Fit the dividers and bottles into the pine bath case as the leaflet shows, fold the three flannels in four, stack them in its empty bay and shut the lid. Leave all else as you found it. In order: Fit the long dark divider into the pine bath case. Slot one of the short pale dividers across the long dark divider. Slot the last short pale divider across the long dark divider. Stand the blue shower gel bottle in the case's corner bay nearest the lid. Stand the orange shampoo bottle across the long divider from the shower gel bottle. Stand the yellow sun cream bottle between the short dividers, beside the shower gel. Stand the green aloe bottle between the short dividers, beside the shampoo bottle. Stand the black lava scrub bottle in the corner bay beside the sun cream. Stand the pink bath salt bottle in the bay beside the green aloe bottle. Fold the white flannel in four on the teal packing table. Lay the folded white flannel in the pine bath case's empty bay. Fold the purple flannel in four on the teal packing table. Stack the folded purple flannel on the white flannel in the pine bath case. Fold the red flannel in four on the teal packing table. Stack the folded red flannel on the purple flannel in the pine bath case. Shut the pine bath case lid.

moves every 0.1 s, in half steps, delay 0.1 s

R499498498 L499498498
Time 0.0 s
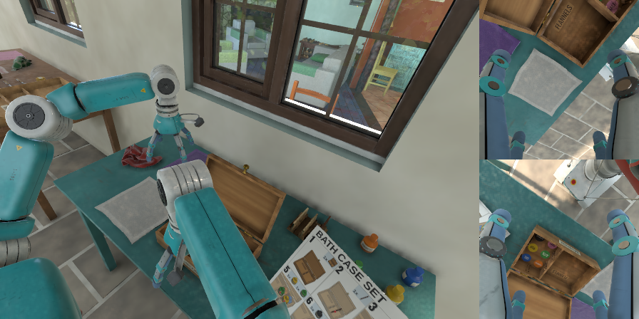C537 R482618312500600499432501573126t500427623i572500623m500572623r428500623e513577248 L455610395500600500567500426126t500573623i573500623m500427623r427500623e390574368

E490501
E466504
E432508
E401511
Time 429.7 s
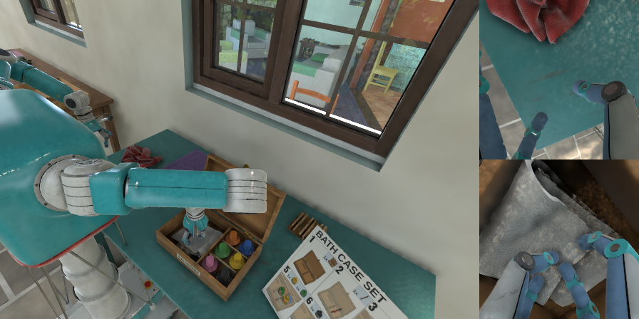C537 R474694376500600500420500560006t500490623i537500623m500509623r463500623e508589336 L352668470523597489596476489045t500529623i596500608m500471624r404500609e274586482

hold
hold
hold
hold
hold
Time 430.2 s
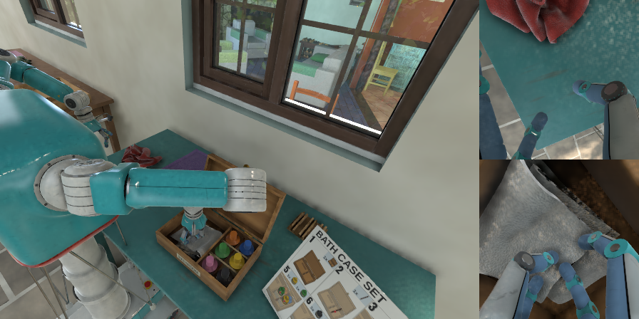C537 R473694377500600500420500560006t500490623i537500623m500509623r463500623e508590337 L352668470523597489596476489045t500529623i596500608m500471624r404500609e274586482

R498498502
R495498503
R493498505
R491498506
R488498508
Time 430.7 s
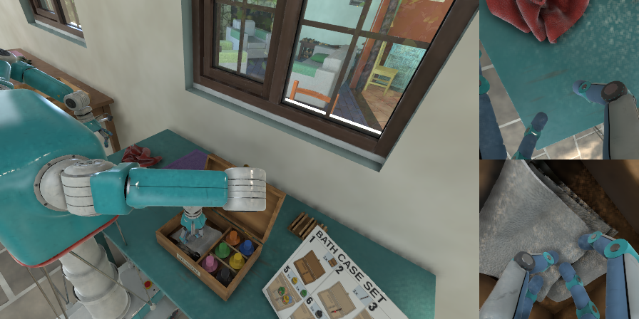C537 R472693378500600500420500560006t500490623i537500623m500509623r463500623e508590338 L352668470523597489596476489045t500529623i596500608m500471624r404500609e274586482

R486498508
R486498508
R486498508
R486498508
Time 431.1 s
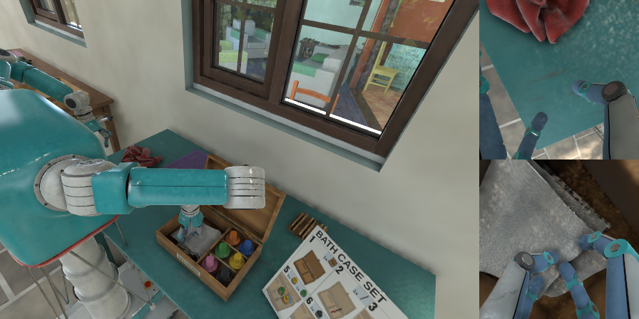C537 R470693380500600500420500560006t500490623i537500623m500509623r463500623e508591341 L352668470523597489596476489045t500529623i596500608m500471624r404500609e274586482

R488498508
R493498505
R495498503
hold
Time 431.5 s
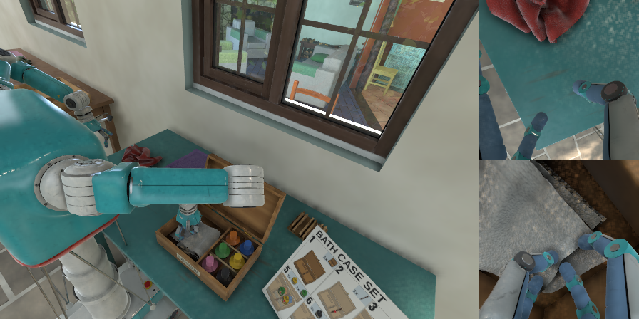C537 R468693381500600500420500560007t500490623i537500623m500510623r463500623e508592343 L352668470523597489596476489045t500529623i596500608m500471624r404500609e274586482

hold
R498498500
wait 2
R500496500
R500492500
R500488500
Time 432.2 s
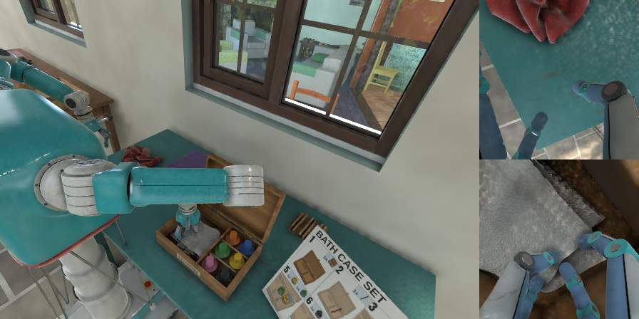C537 R467693381500600500420500560007t500490623i537500623m500510623r463500623e508592343 L352668470523597489596476489045t500529623i596500608m500471624r404500609e274586482

R500482498
R500476498
R501470496
R503468496498498498500
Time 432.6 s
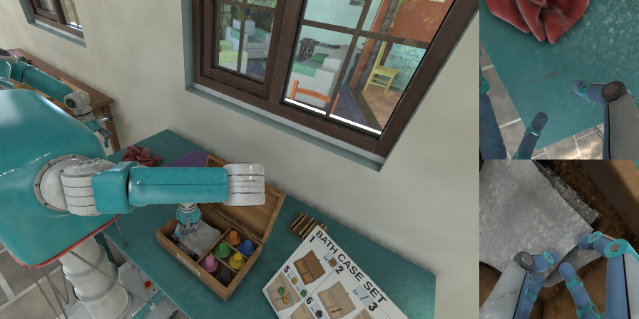C537 R467690381500600500420500560007t500490623i537500623m500510623r463500623e508590342 L352668470523597489596476489045t500529623i596500608m500471624r404500609e274586482

R503478496
R500490498500500500500
R500498500
hold
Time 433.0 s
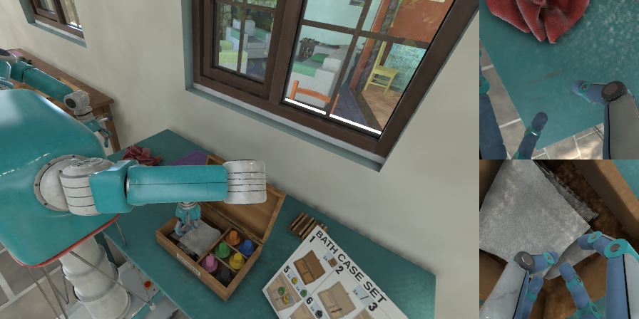C537 R468686381500600500419501559007t500490623i537500623m500510623r463500623e508587341 L352668470523597489596476489045t500529623i596500608m500471624r404500609e274586482

hold
R498498498
R501498496
R503500496
R503502494
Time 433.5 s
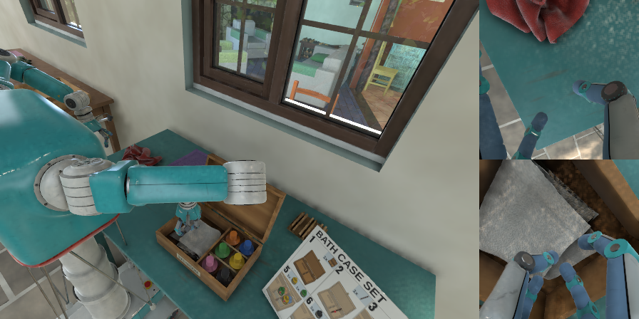C537 R468686381500600500420500559007t500490623i537500623m500510623r463500623e508587340 L352668470523597489596476489045t500529623i596500608m500471624r404500609e274586482

R505504493
R508506491
R510506492
R510506492
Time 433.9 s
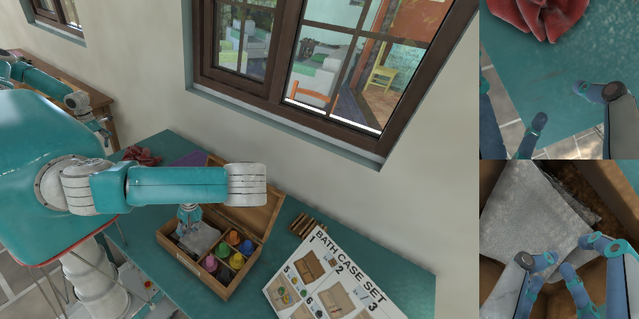C537 R469687380500600500420500559007t500490623i537500623m500510623r463500623e508587339 L352668470523597489596476489045t500529623i596500608m500471624r404500609e274586482

R510508490
R508508489
R508510491
R507510495
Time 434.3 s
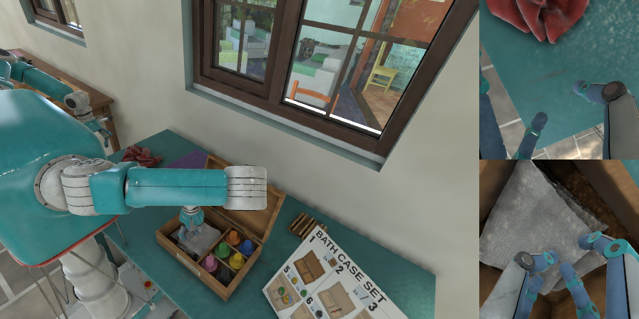C537 R471689378500600500420500559007t500490623i537500623m500510623r463500623e508588337 L352668470523597489596476489045t500529623i596500608m500471624r404500609e274586482

R505512497
R503512496
R498510500
R493506503
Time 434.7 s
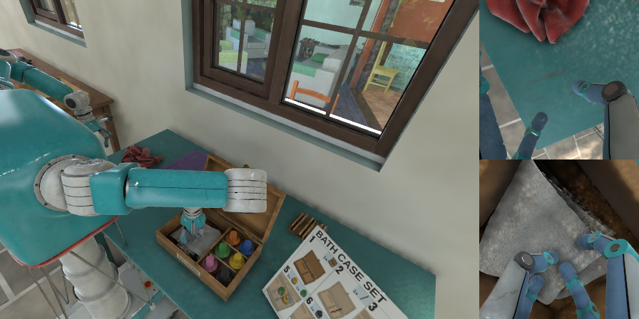C537 R473692377500600500419500559007t500490623i537500623m500510623r463500623e508590337 L352668470523597489596476489045t500529623i596500608m500471624r404500609e274586482

R489502506
R486500510
R484498509
R486498510
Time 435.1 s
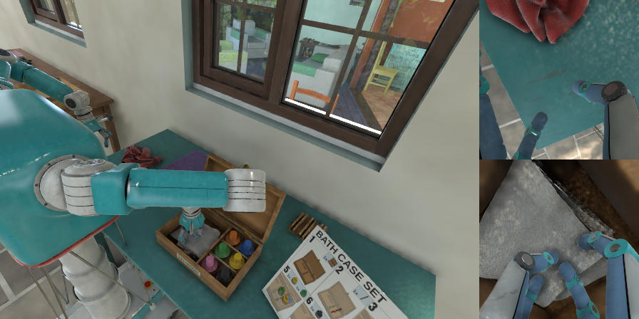C537 R471693378500600500420500559006t500490623i537500623m500509623r463500623e508591339 L352668470523597489596476489045t500529623i596500608m500471624r404500609e274586482

R488496508
R491494506
R493490503
R496486501
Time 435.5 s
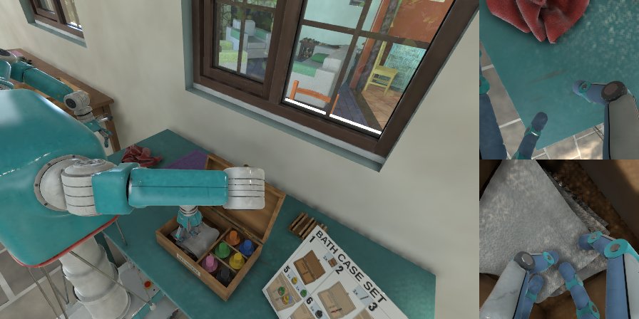C537 R468693380500600500420500559006t500490623i537500623m500509623r463500623e508592341 L352668470523597489596476489045t500529623i596500608m500471624r404500609e274586482

R498484500
R500486500
R500490500
hold
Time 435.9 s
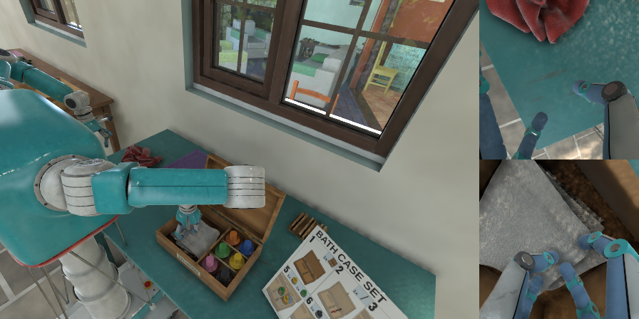C537 R468691380500600500420500559007t500490623i537500623m500510623r463500623e508591341 L352668470523597489596476489045t500529623i596500608m500471624r404500609e274586482

R500496498
hold
hold
R498494500
R498490500
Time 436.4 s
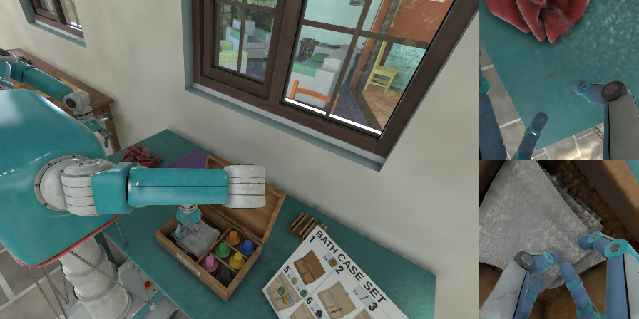C537 R468690380500600500419500559007t500490623i537500623m500510623r463500623e508590341 L352668470523597489596476489045t500529623i596500608m500471624r404500609e274586482

R500482502
R500474502
R497464504
R497458504
